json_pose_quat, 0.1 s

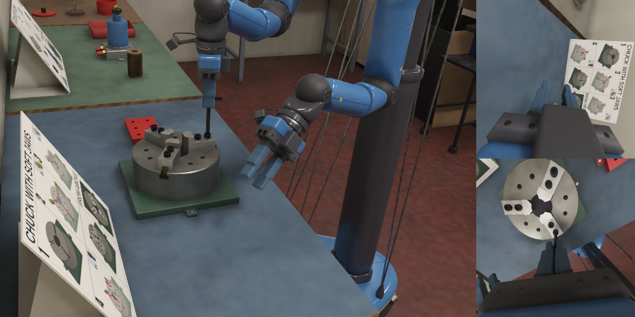R 510 183 223, -1 0 -100, -29 -96 0, 7. L 480 449 165, 66 39 -64, 70 -1 72, 30. Base. Camera 791 1251 685, -28 -83 -49, -96 29 6
{"right": {"position": [0.510, 0.183, 0.223], "rotation": [0.001, 0.990, -0.144, -0.002], "gripper": 0.007}, "left": {"position": [0.480, 0.449, 0.165], "rotation": [0.141, 0.587, 0.690, 0.400], "gripper": 0.030}, "base": [0.000, 0.000, 0.000]}

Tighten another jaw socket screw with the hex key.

{"right": {"position": [0.510, 0.184, 0.222], "rotation": [-0.003, 1.000, -0.026, -0.001], "gripper": 0.000}, "left": {"position": [0.480, 0.449, 0.166]}}
